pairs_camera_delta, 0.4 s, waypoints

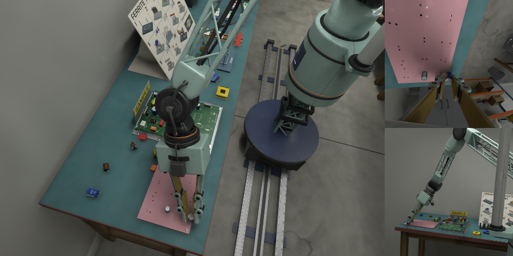R -3 246 710, 9 91 41, 96 3 -28, 21. Base. Camera 772, 7 -55 -84

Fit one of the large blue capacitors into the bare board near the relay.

position x=-6 y=-1 z=-1 rotation rx=-0.6 ry=+1.6 rz=+0.0 grip=-21 | base forward=+0 left=+0 turn_left=+0.0
